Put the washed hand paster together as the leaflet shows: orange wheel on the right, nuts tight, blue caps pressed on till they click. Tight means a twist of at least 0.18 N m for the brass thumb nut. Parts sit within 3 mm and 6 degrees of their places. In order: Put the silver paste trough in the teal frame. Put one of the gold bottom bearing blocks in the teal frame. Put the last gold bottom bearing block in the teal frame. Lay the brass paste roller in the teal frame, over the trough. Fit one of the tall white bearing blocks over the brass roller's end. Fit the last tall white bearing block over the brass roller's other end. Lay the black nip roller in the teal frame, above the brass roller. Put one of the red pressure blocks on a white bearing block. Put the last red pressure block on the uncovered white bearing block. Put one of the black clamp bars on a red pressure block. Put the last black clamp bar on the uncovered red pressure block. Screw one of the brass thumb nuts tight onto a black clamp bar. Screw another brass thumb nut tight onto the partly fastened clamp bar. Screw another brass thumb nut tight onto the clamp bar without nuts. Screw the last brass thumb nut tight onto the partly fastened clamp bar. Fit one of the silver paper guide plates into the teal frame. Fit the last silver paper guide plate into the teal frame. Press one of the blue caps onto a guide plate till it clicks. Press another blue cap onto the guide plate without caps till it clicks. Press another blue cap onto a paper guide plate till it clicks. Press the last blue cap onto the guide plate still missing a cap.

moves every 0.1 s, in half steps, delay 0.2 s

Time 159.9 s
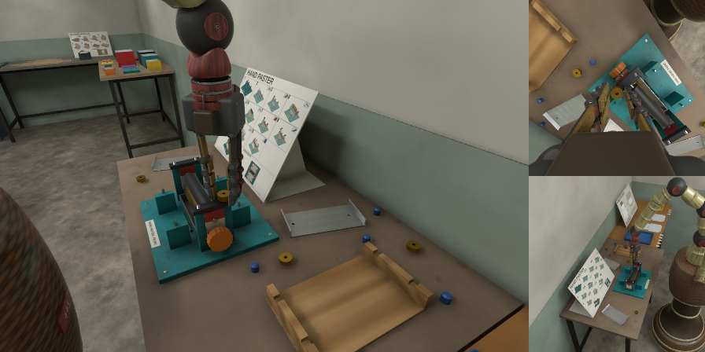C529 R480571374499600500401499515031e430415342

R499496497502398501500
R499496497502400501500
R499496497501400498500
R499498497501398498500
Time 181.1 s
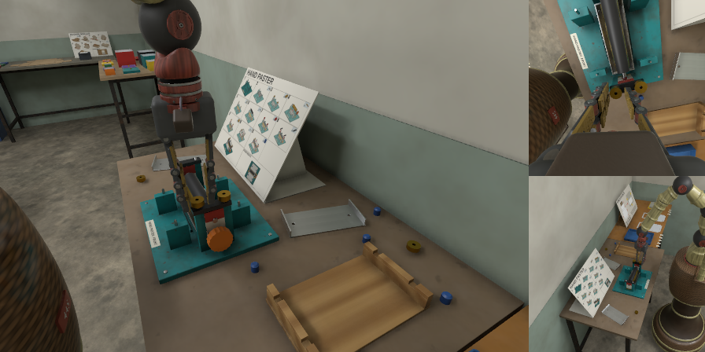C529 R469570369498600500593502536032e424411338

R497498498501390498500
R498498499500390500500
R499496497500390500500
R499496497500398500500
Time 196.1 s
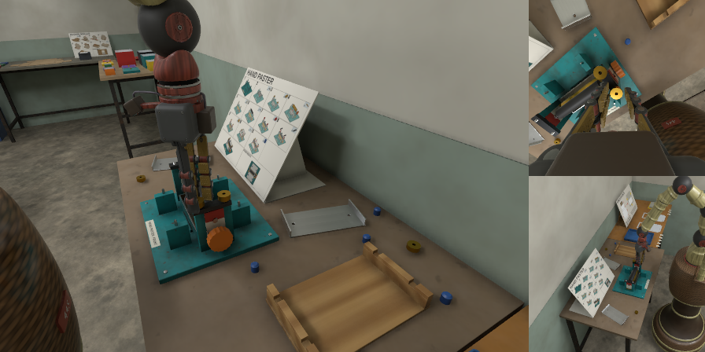C529 R469571368498600500498500400032e424411338

R498496499500390500500
R499496497500390500500
R499498497503390499500
R498498499502392501500
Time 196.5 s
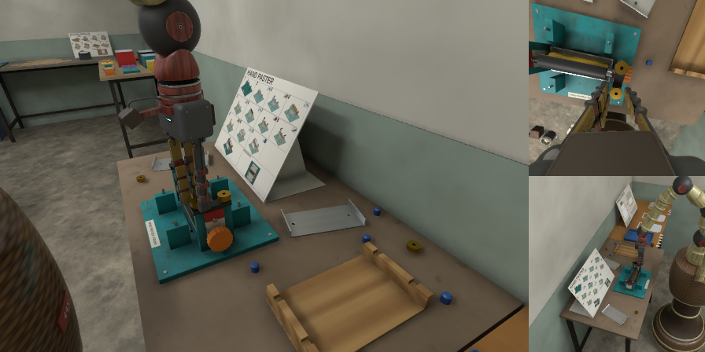C529 R469570368499600500572501431032e424411338

R498496499500392500500
R498496499501390498500
R498498499503390499500
R499498497500390500500
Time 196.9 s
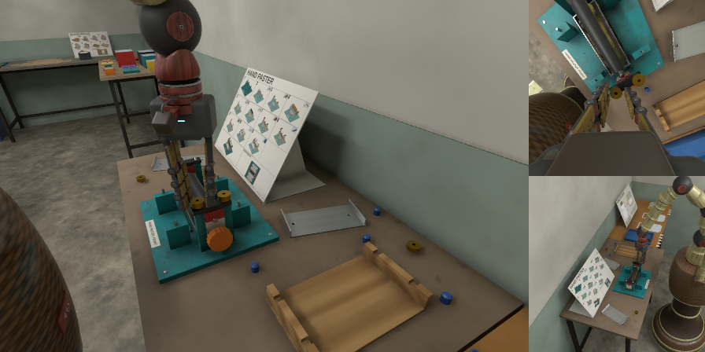C529 R469570369499600500600502505032e424411338

R499498497500390500500
R498496499503390499500
R497496498503392499500
R498496496501392498500
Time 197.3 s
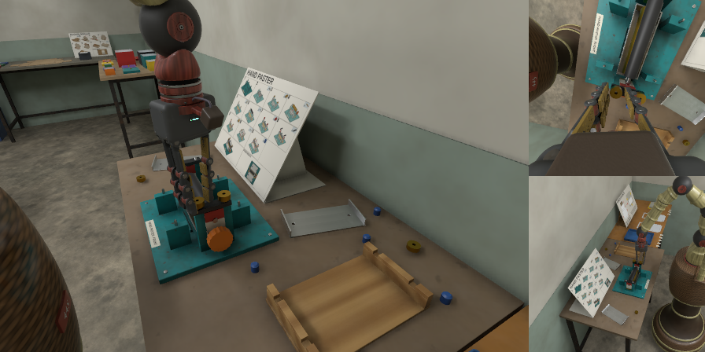C529 R469571369498600500563501577032e424411339

R498498496500390500500
R498498499500398500500
R498498499500436500500
hold
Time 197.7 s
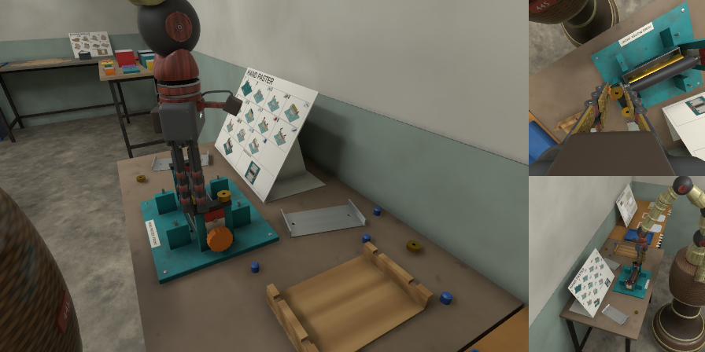C529 R469571369499600500487500599032e423411338

hold
R499496497502500501481
R499496497
hold
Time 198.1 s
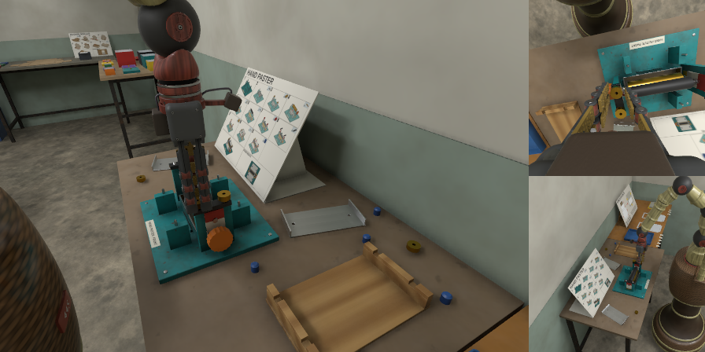C529 R469571369499600500469500595032e423411339

hold
hold
hold
hold
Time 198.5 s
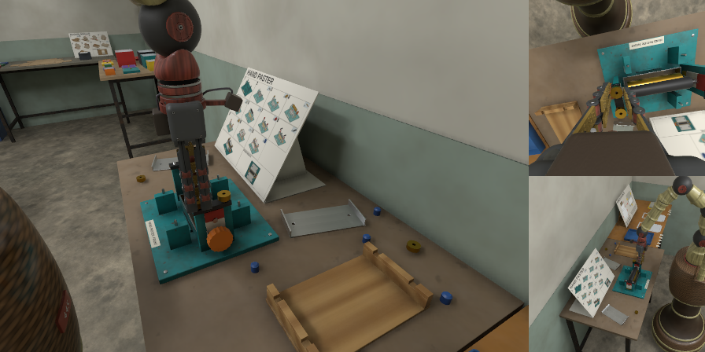C529 R469571369498600500469499595024e424411338

hold
hold
hold
R499496497501508498500
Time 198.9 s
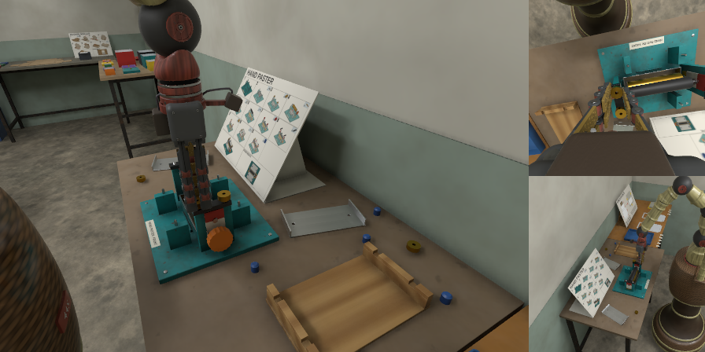C529 R469571369498600500469499595023e424411338

R499496497498546499500
R499498497498586499500
R499498497500606500500
R499498497500610500500
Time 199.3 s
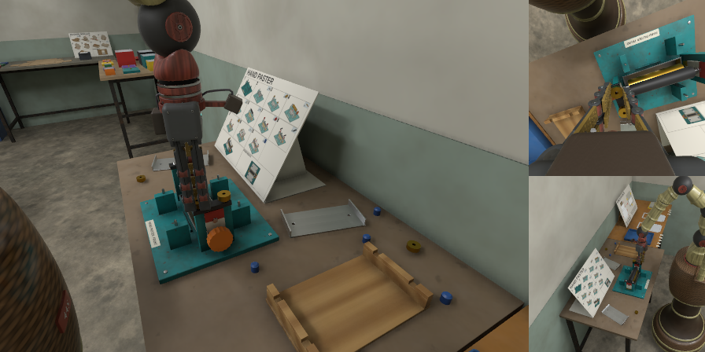C529 R469571369498600500492500600022e423411338

R499498497499610502500
R501498498499610502500
R501498498497610501500
R501498498497610501500
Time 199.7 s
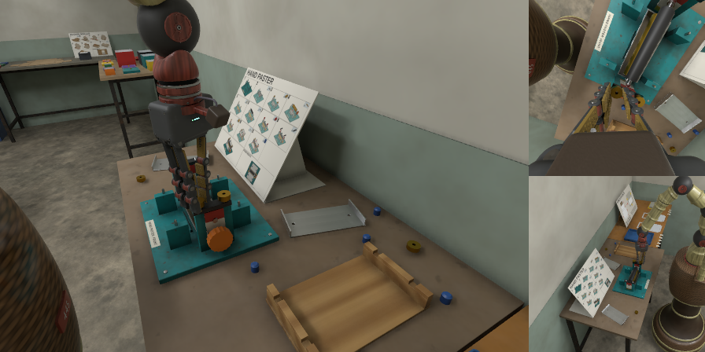C529 R469571368499600501567501574022e424411338

R501498498499610502500
R501496498500610500500
R501496498500608500500
R501498498500608500500
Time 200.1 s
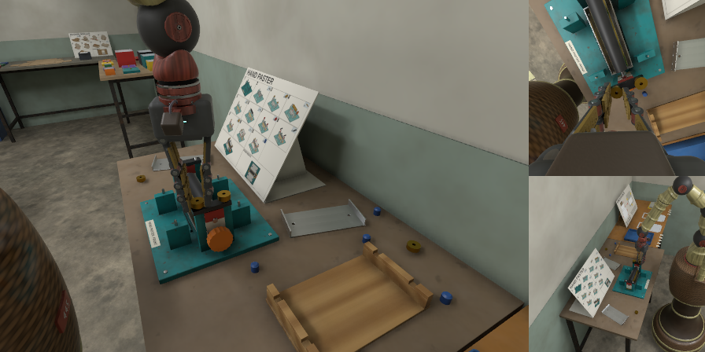C529 R469571368499600500600501501022e424411338

R501498498500610500500
R501498498500610500500
R501498498500610500500
R502496497500610500500
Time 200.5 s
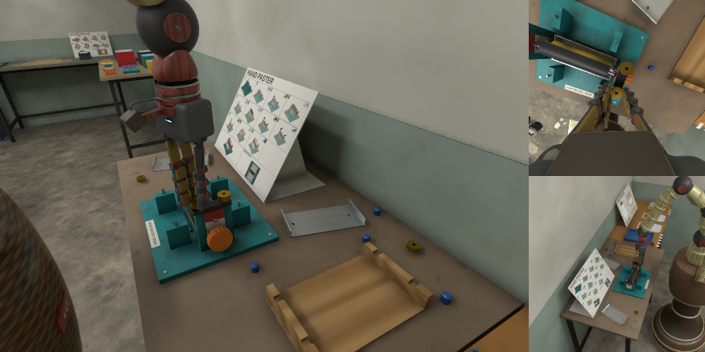C529 R468571368499600500569501428022e424411338

R502496497499610502500
R502498497499610502500
R502498497498610499500
R502498497498610499500
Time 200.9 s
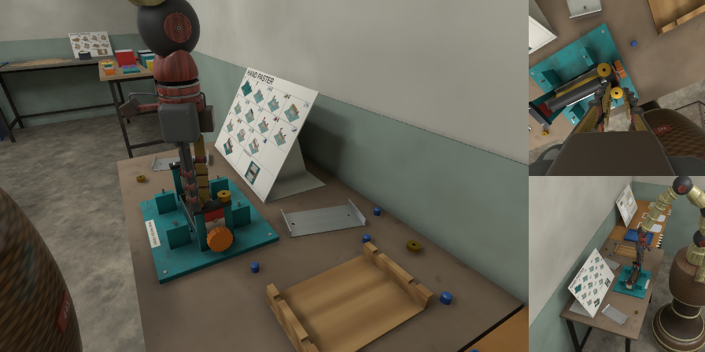C529 R468571368498600500494500400022e424411338

R502498497498610499500
R500496496498610499500
R500496496497610501500
R500496496497610501500
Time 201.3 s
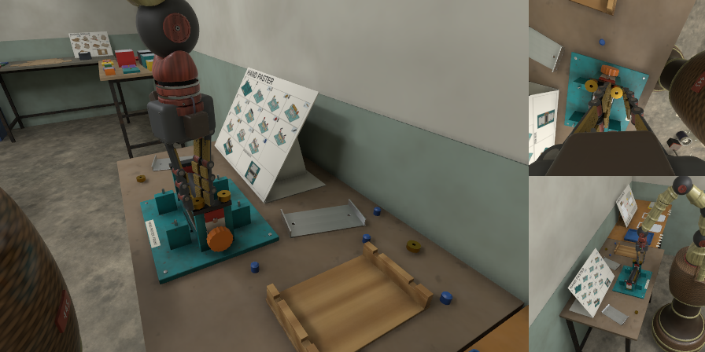C529 R468571368499600501422499437022e424411338

R500496496497610501500
R499496497497608501500
R499496497499608502500
R499496497499602502510
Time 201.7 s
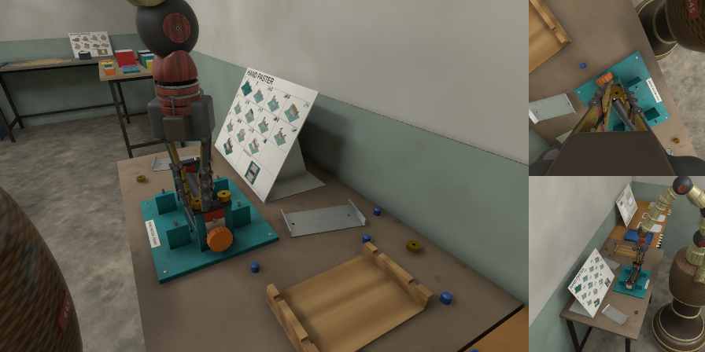C529 R468571369499600500401499514022e424411338

R499496497499564502509
R499496497500524500500
R499496497500504500500
R498498496
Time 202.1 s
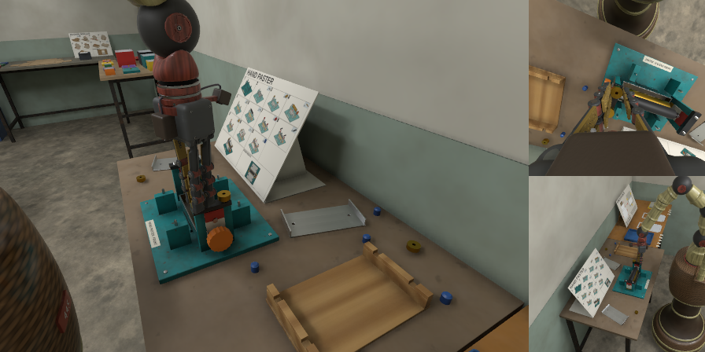C529 R469571369499600500425499567025e424411339

hold
hold
hold
R499496497500458500500
R499496497500416500500
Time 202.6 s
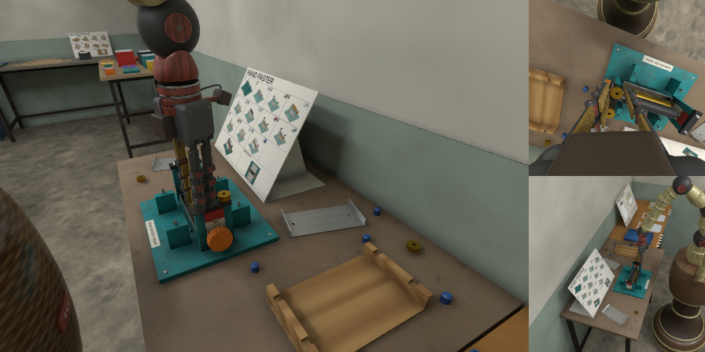C529 R469571368499600500426499567031e424411339

R499496497502400501500
R498498496502398501500
R498498496501398498500
R499496497501398498500
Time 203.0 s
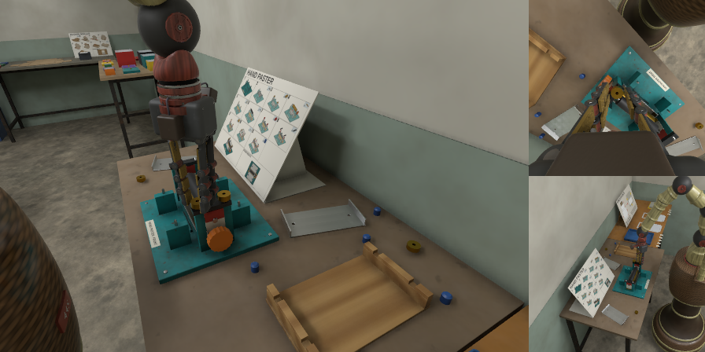C529 R469571368498600500403498524031e424411339

R499496497502400501500
R499498497502400501500
R499498497500398500500
R499496497501398498500
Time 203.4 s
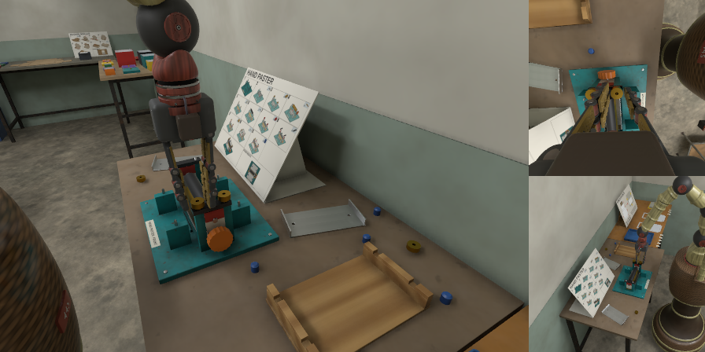C529 R469571368499600500413499450031e424411338

R499496497503398499500
R499496497500400500500
R501498498500400500500
R501498498500398500500
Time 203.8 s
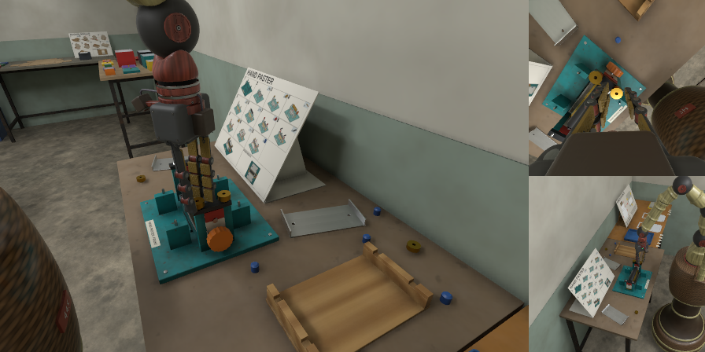C529 R469571368499600500472500404031e424411338

R499498497500398500500
R499496497503398499500
R498496499503400499500
R499496497500400500500
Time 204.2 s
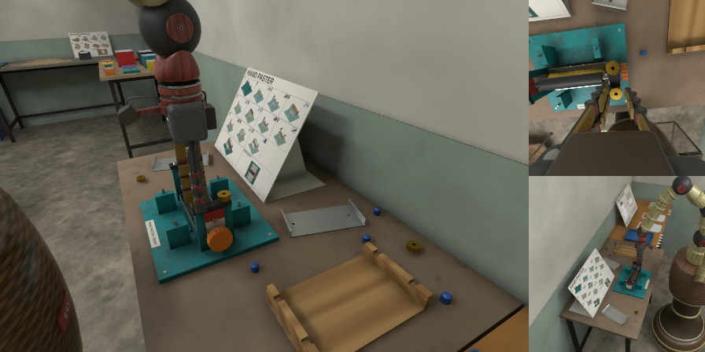C529 R469571368499600499546500411031e424411339

R498498499500398500500
R500498500500398500500
R498496499501398498500
R499496497503406499500
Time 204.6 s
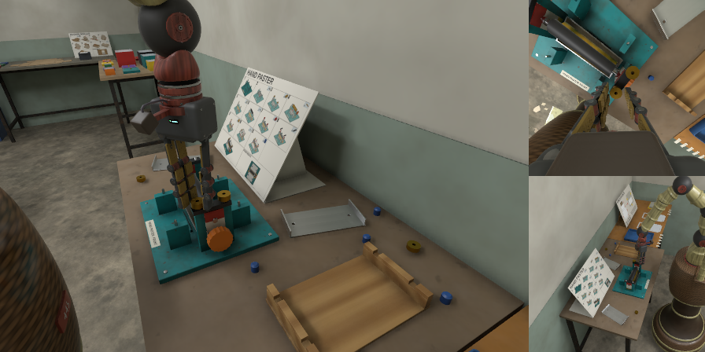C529 R469571368498600500595501468031e424411338

R498498496502442501500
R499498497500480500500
hold
R498496499500500500485
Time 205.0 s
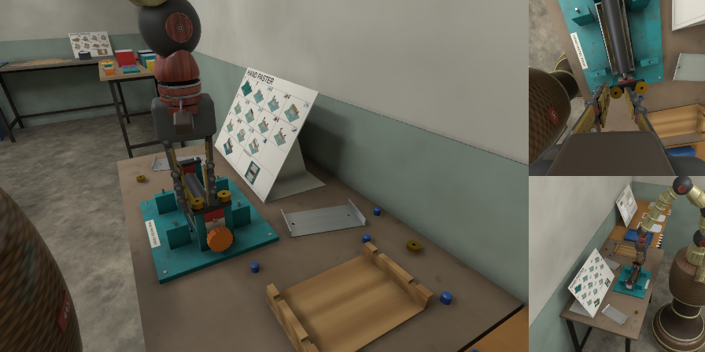C529 R469571368498600500596502530031e424411338

hold
hold
hold
hold
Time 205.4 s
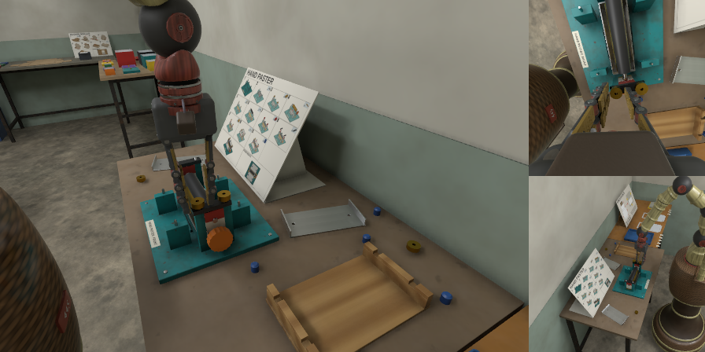C529 R469571369498600500595502531031e424411339

hold
hold
hold
R501496498500506500500
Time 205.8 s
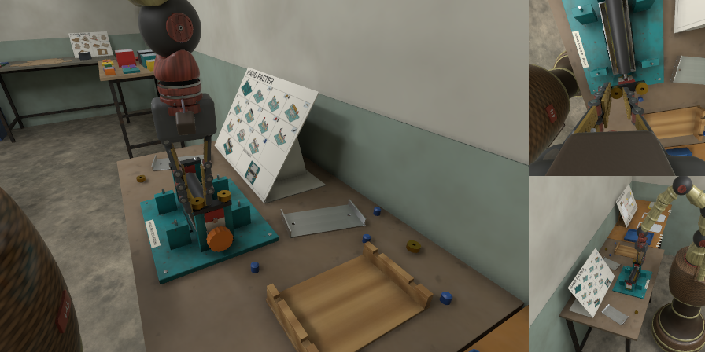C529 R469571369498600500595502531023e424411339

R499498497500540500500
R499498497500576500500
R500498496500592500500
R500498496498594499500
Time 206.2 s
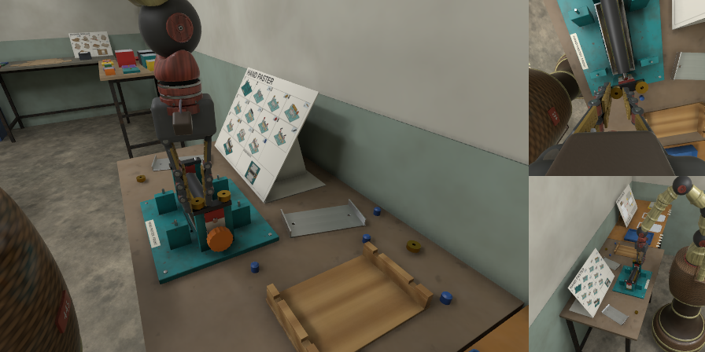C529 R469571369498600500598502519023e424411339

R499498497498594499500
R499498497500594500500
R499498497500596500500
R499496497500596500500
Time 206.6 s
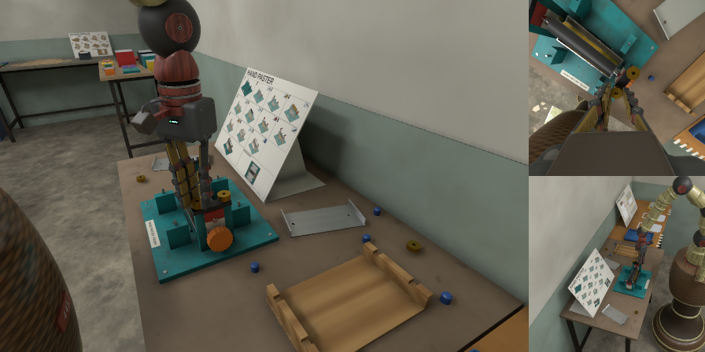C529 R469571368499600500587501452023e424411339

R499496497500594500500
R499496497500594500500
R499496497500594500500
R499496497498594499500
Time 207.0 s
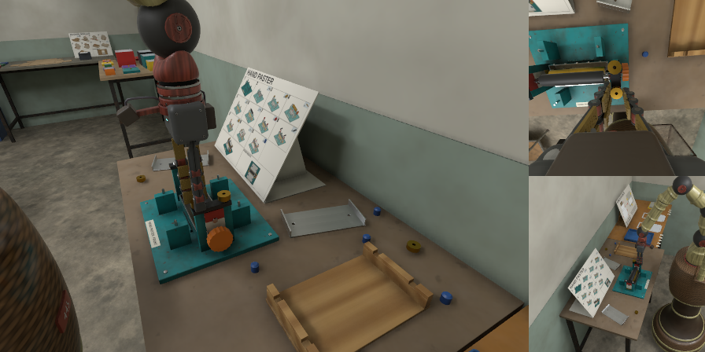C529 R469571368499600500534501406023e424411338

R499496497497586501500
R499496497500576500500
R499496497500572500500
R499496497500572500500
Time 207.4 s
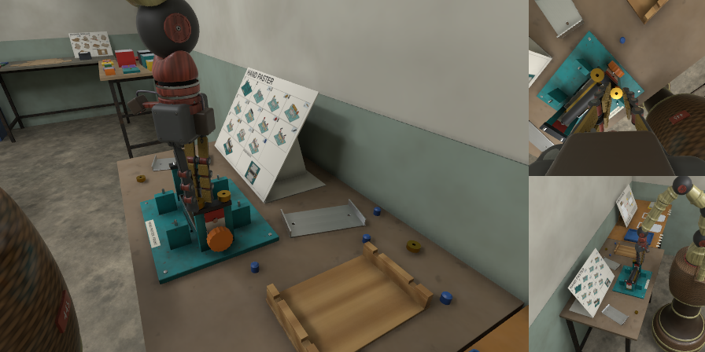C529 R469571368499600500467499405023e424411339

R499496497500572500500
R500498496498572499504
R500498496498572499500
R500498496498572499500
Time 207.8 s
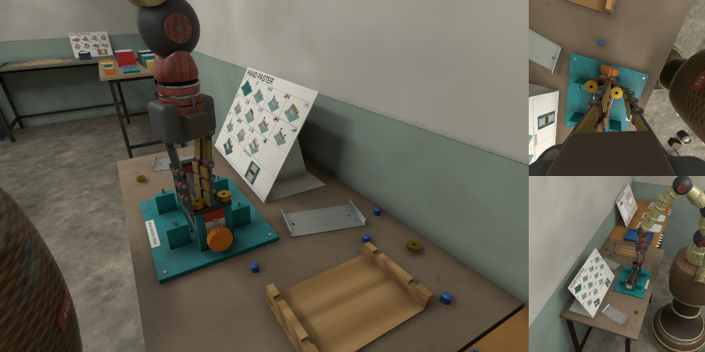C529 R468571369498600500424499435023e424411338

R500498496500572500500
R499498494500574500500
R498496499498574499500
R501496498498572499500
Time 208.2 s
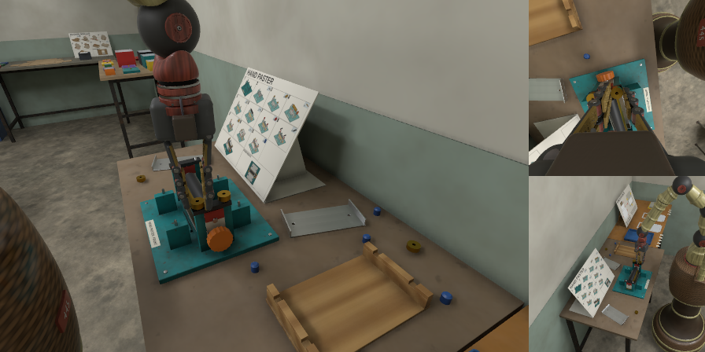C529 R468571368498600500402498482023e424411339

R499496497500572500500
R499498497500568500500
R498498496500542500500
hold
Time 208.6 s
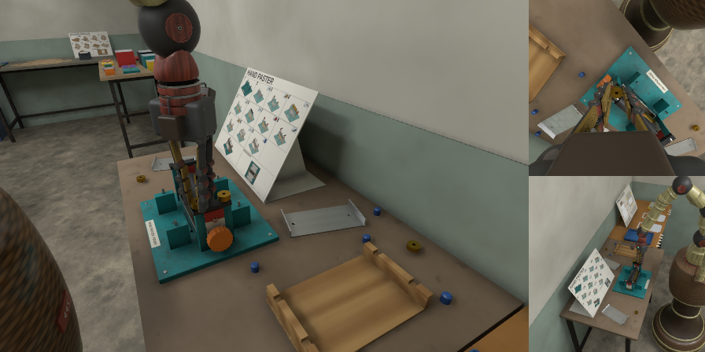C529 R469571369498600500406499535023e424411339

R499496497500504500500
hold
R499496497500500500510
R499496497500500500509
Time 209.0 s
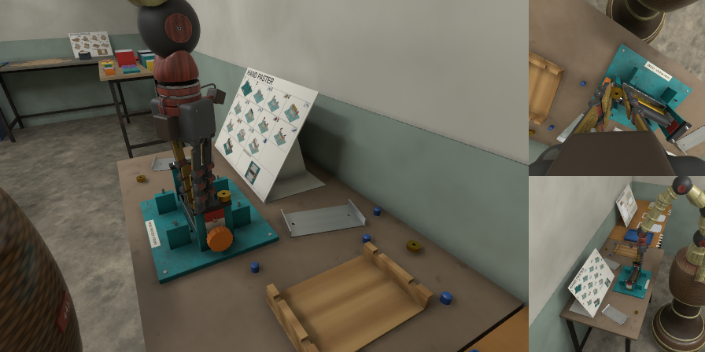C529 R468571368498600500415498552023e424411339

hold
hold
hold
hold
hold
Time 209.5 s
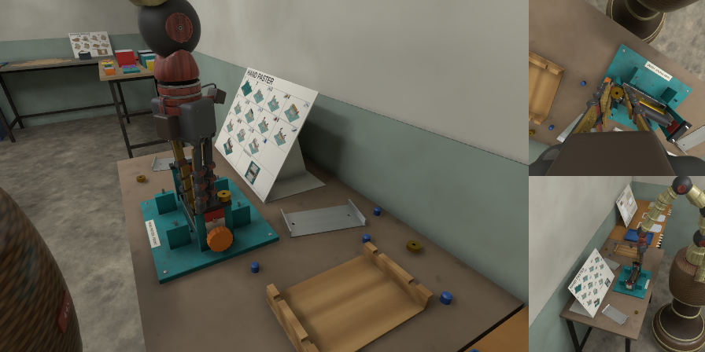C529 R469571368498600500415499552030e424411339

hold
R499486497
R497472501501498498508
R484460514501480498500
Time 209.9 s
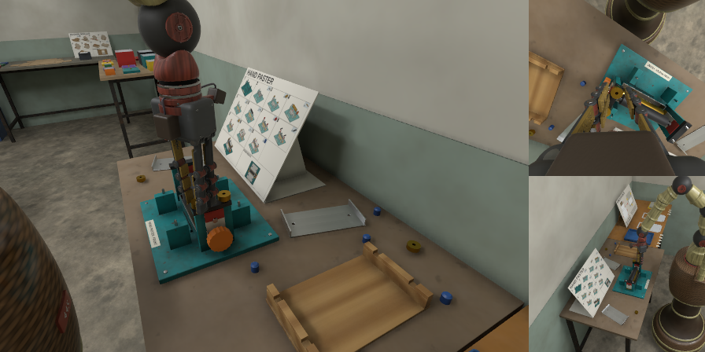C529 R468571368498600500415498552032e424411339

R468460532500458500500
R452470559500436500500
R437486576500418500500
R431498582502408501500
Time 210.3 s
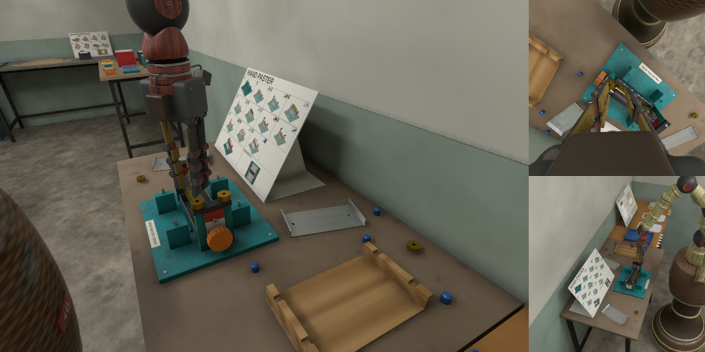C529 R464563374499600500405499533033e418407337

R432504580502404501500
R437506576502402501500
R439508573502402501500
R437512572502402504500
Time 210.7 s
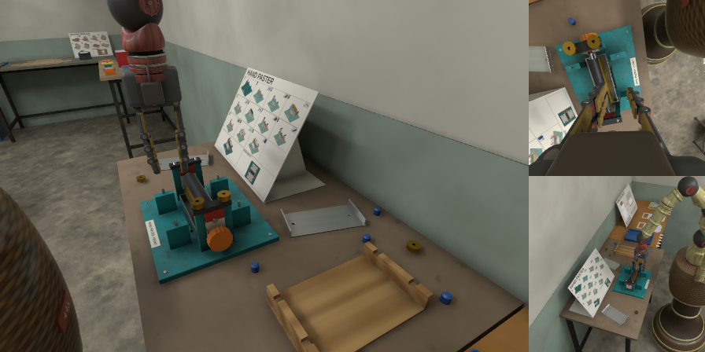C529 R450563392500600499406500465040e412407345

R437514572502404504500
R440516571502404501500
R441518569502402501500
R441522569502402501500
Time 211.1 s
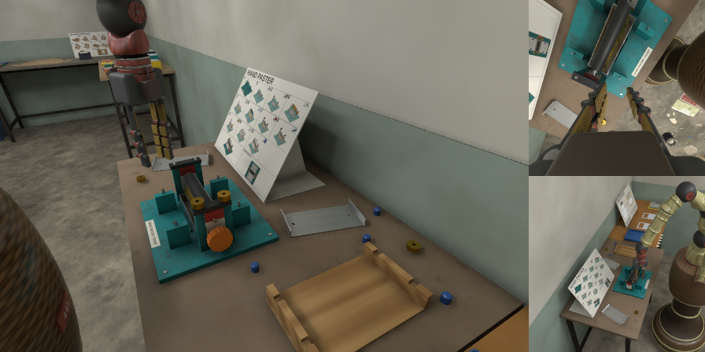C529 R437566408500600499454499411040e407410354

R440524571503404502500
R440526571503404502500
R440530571502404501500
R444536569502408501500
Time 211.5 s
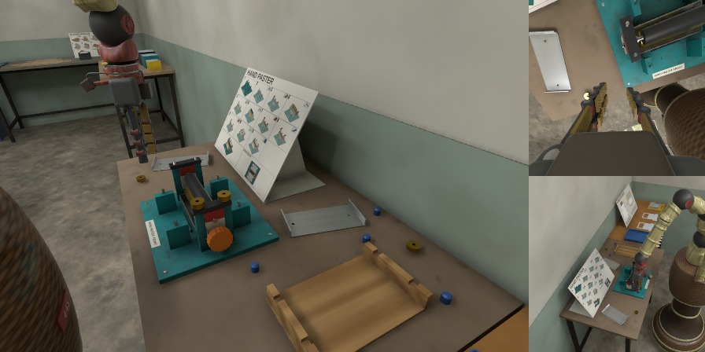C529 R424572424500600499525499403040e403415366

R447540564502416501500
R455542554502428501500
R464542543502440501500
R475540529503454499500
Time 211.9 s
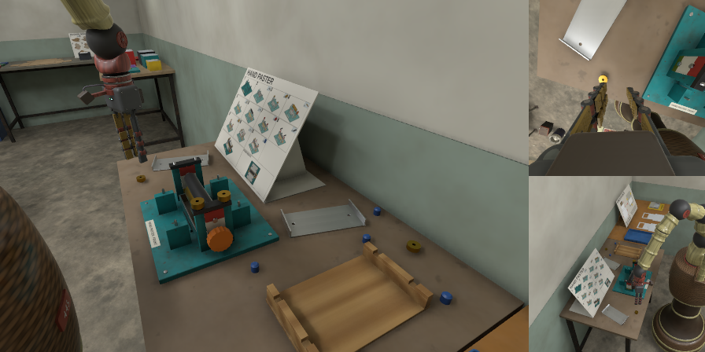C529 R412580439500600499579499438040e398423378

R485536517503466499500
R492526505502478501500
R497514501502486501500
R499504497
